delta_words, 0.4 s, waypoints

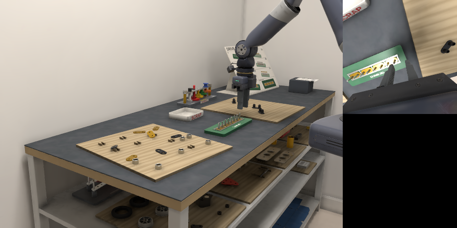R 289 311 1346, 0 100 1, 66 -1 75, 32. Base. Camera 381, 0 25 97, 100 -1 0

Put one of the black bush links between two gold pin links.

R right 63 up 3 away 67 cw 26 B500500500
